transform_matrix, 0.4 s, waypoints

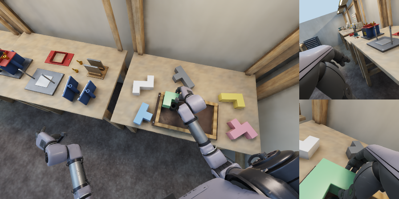R 412 -324 120, 17 22 -96, 77 -64 -1, 43, tips 15 17 124, 23 75 125, 5 75 125, -12 43 56, -28 40 51. L 536 423 121, 45 1 -89, -61 -72 -32, 96, tips 15 12 123, 26 -105 124, 5 -106 125, -16 -106 122, -40 -102 103. Base. Camera 210 -25 877, 32 -16 -93, -45 -89 0
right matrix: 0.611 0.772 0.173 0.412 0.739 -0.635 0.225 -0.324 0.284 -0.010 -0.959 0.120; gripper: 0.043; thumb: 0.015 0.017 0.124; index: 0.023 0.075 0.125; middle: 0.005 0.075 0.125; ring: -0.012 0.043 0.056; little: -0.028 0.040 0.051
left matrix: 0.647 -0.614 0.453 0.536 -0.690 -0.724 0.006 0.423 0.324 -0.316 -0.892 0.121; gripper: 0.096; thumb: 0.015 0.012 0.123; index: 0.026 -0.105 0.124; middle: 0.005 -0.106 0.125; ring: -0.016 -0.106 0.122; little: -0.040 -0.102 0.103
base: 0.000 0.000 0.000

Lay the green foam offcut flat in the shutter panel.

right matrix: 0.614 0.769 0.175 0.410 0.736 -0.639 0.225 -0.324 0.285 -0.009 -0.959 0.091; gripper: 0.028; thumb: 0.017 0.029 0.123; index: 0.022 0.068 0.124; middle: 0.005 0.069 0.123; ring: -0.012 0.042 0.056; little: -0.028 0.041 0.051
left matrix: 0.647 -0.613 0.453 0.536 -0.690 -0.723 0.006 0.424 0.324 -0.317 -0.891 0.121
